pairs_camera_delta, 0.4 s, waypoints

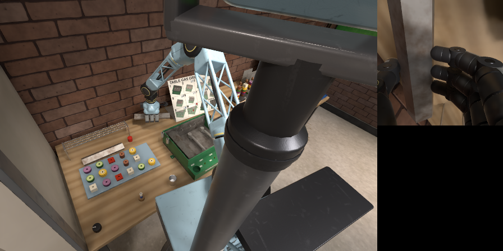R -244 -40 1275, -11 62 78, 14 79 -60, 49, tips 0 -77 179, 30 -5 166, 0 -5 166, -30 -4 166. Base. Camera 947, 9 -73 -68

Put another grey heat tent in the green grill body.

position x=+66 y=-8 z=-55 rotation rx=-0.2 ry=+10.4 rz=+9.6 grip=-15 thumb thumb_x=+0 thumb_y=+26 thumb_z=+3 index index_x=+0 index_y=-7 index_z=-5 middle middle_x=+0 middle_y=-9 middle_z=-5 ring ring_x=+0 ring_y=-10 ring_z=-6 | base forward=+0 left=+0 turn_left=+0.0
